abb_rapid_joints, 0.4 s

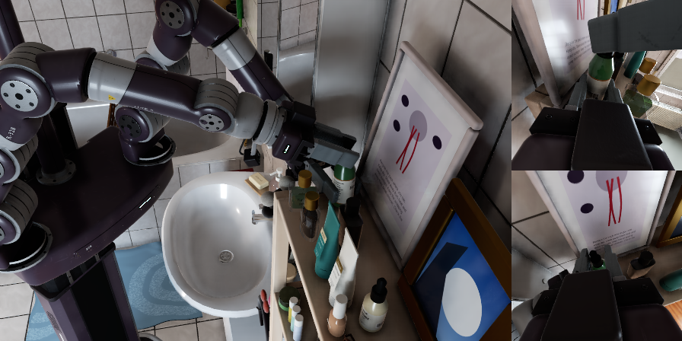R joints -31 19 4 81 15 8 -15, 594 138 1578, 78 50 -37, 54 -84 0, 30. L joints 9 27 -12 124 -50 -55 30, 598 137 1498, 87 -49 -9, -49 -87 0, 35. Torso joints 990. Camera 815 -446 2066, -42 62 -66, 83 56 0
T_ROB_R: MoveAbsJ [-30.7,19.4,3.8,81.2,14.8,7.8,-15.5], vmax, fine, tool0;
T_ROB_R: g_MoveTo 29.6;
T_ROB_L: MoveAbsJ [9.3,26.6,-12.0,124.5,-49.5,-54.8,29.8], vmax, fine, tool0;
T_ROB_L: g_MoveTo 34.6;
Set_torso [990.3];

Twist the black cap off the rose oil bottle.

T_ROB_R: MoveAbsJ [-31.9,13.5,16.5,72.0,-8.4,10.5,8.8], vmax, fine, tool0;
T_ROB_L: MoveAbsJ [9.3,26.7,-12.4,124.5,-49.7,-54.6,30.2], vmax, fine, tool0;
T_ROB_L: g_MoveTo 20.0;
Set_torso [987.4];
